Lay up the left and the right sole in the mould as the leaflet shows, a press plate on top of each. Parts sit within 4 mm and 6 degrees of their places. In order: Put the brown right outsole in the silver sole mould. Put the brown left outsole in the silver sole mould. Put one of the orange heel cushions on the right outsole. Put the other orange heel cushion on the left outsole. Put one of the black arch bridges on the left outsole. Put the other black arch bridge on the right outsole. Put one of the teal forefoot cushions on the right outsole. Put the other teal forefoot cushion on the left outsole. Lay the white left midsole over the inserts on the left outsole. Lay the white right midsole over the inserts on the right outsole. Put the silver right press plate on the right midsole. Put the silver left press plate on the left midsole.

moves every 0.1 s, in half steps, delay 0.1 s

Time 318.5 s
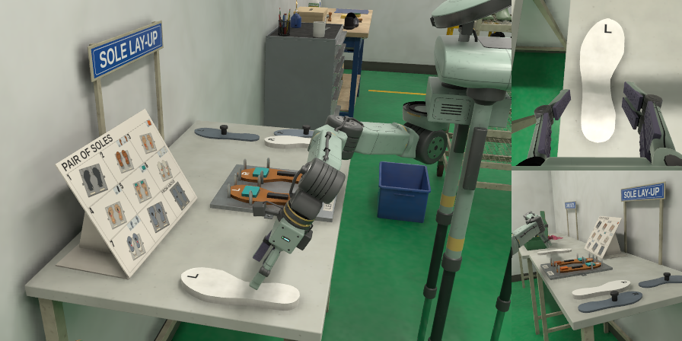C524 R503659484454588509519500598082e554615566

R500502500
R496508502
R489520501
R480536502
R476546504
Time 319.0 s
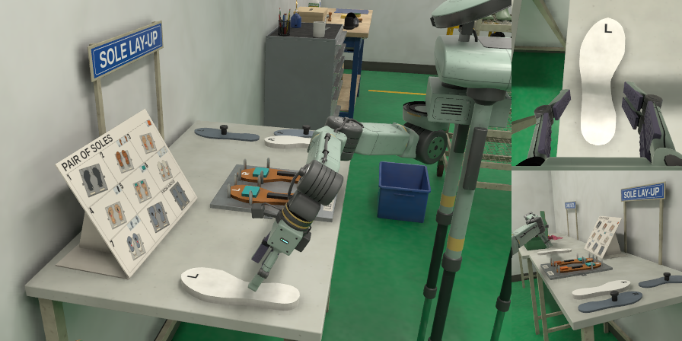C524 R501663484454589509519500598082e553617566

R478544506
R482534504500500500468
R490518500
R497508500
R500504500
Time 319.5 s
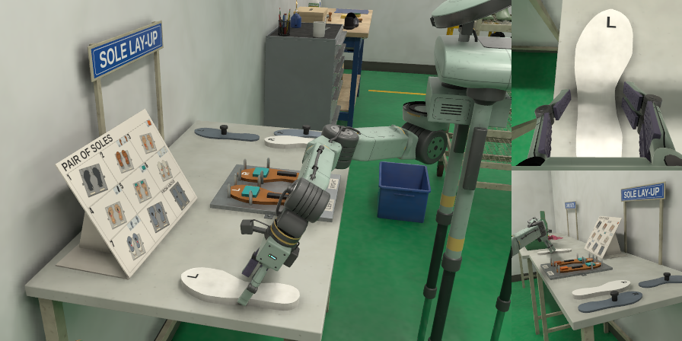C524 R498670485454589509519500598075e552621566

hold
hold
hold
hold
hold
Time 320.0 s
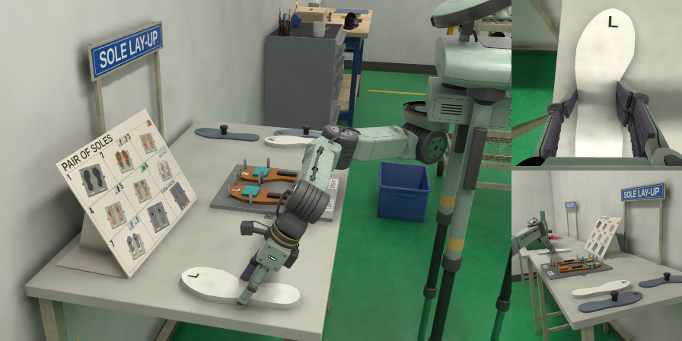C524 R498671485454589509519500598060e552621566

R500486500
R500470503e503478505
R504444518
R507428536
R512432565500498500500
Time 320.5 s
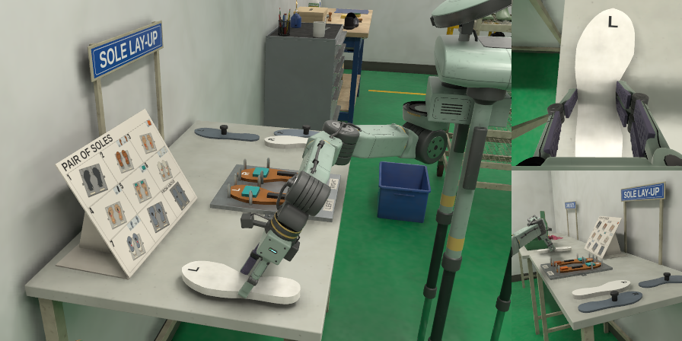C524 R498663487454588509519500598060e551615570

R517446589e458452602
R516460604e463456613
R519466606e471462612
R520472607e478468610
R521478610e485472610
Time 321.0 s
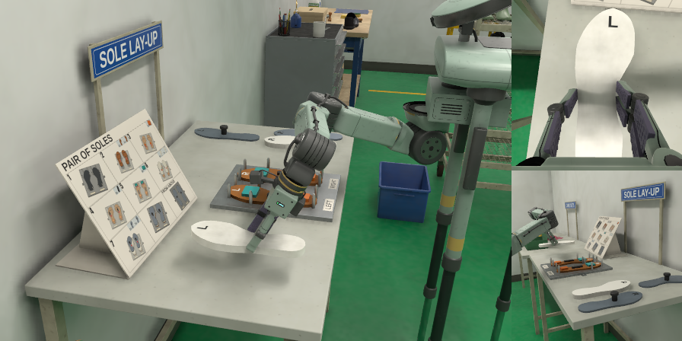C524 R503650511453588507517501598060e542604599

R519482612501500498500e492478611
R519486612e498482613
R520490614e504486612
R519494612e510490607
R521500610502500497500e516496609
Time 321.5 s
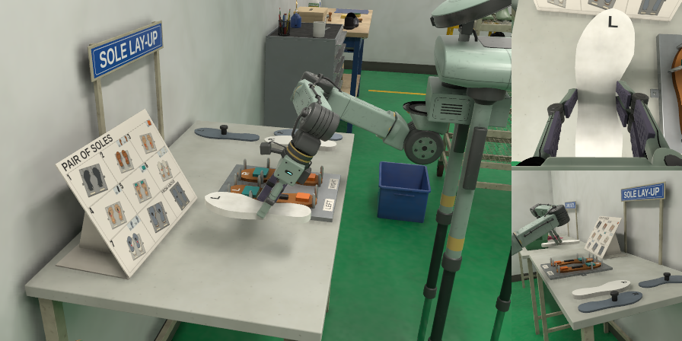C524 R508646540453588507517501599060e542599629

R521504610e522500608
R519508612501500498500e527506608
R519512612e533512610
R519516612501500498500e540516608
R521518610e547520608
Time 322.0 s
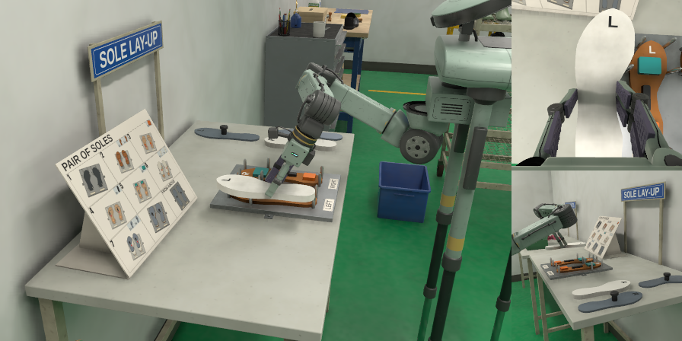C524 R514649572454588507516500599060e549601657

R520520604e551526601
R517520592e549528587
R511516567501498498500e539522564
R506510541
R504506521
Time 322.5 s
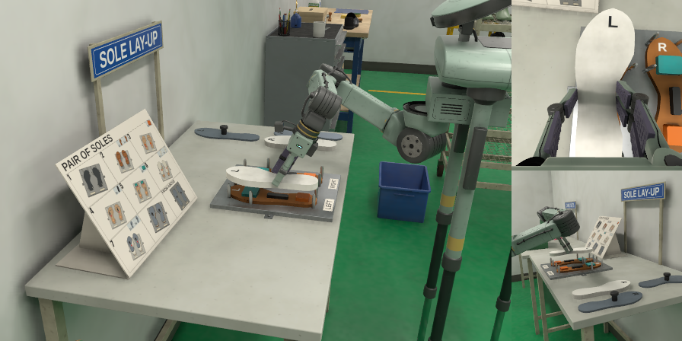C524 R518653593454589507515500599060e561607677

hold
hold
hold
R498514499
R498530499
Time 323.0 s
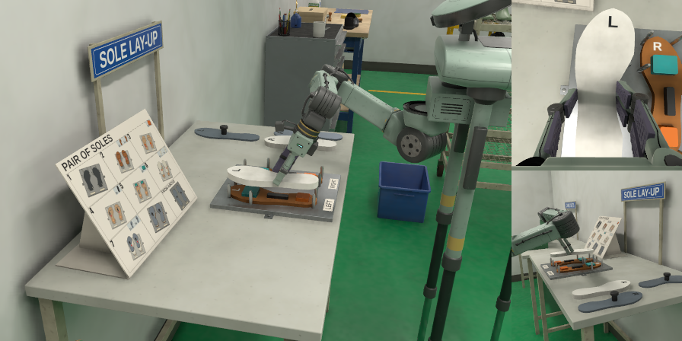C524 R518655594454589507515500599060e561608678

R500542500
R500546500
R500540500
R500528500
R500514500
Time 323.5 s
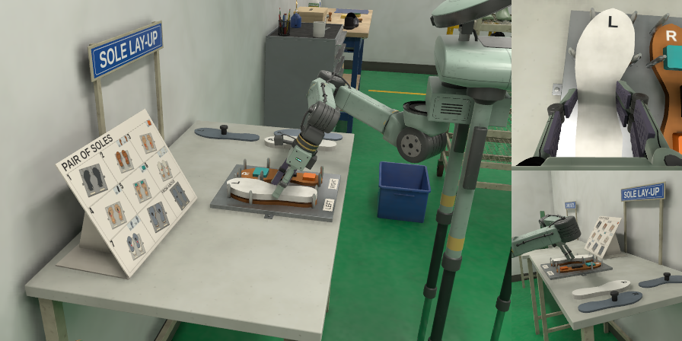C524 R518665594454589507515500599060e559613678

hold
hold
R500502500500502500514
hold
R501498498
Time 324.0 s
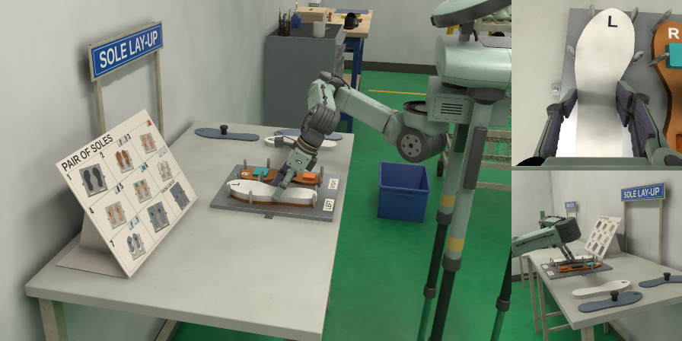C524 R517665594454588507516500599067e559613678

R501494498
R500484500e506484499
R501470506
R507452523
R514444547500502497500
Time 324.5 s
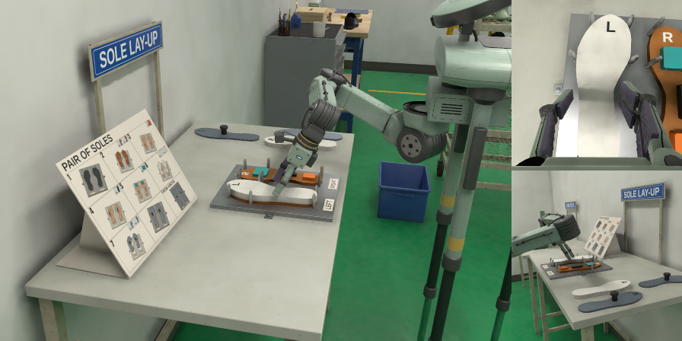C524 R518659595454588507516500599074e562610680

R522458576
R527476595501504498507
R530490607502504497500e593522573
R531494606501504496500e599528568
R532496609501504496500e605538564
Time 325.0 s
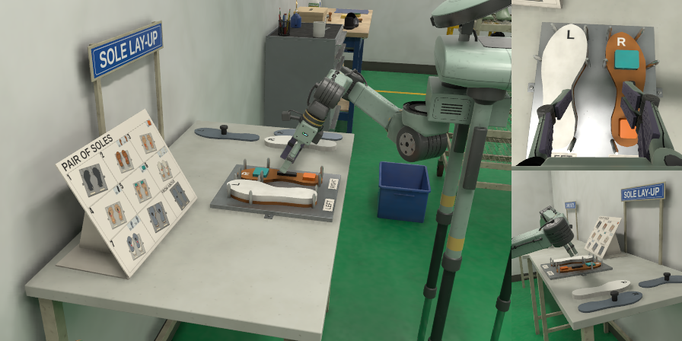C524 R525652619456590509519499598081e583614697

R533498607501504498500e605544554
R531500606501504498500e606542543
R532502609500504497500
R531502610501504496500
R530502607501506496500e615526519
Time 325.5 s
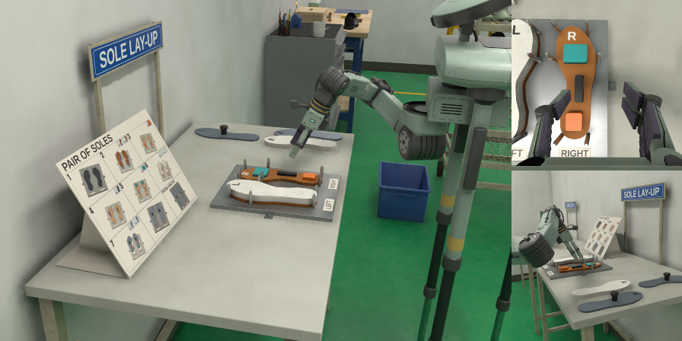C524 R534652648458590510522499598081e612628708

R530506605e618506506
R532506609501504498500e614518500
R531508606501504498500e591534495
R531510606500504497500e580540492
R531512603498504499500e571540487
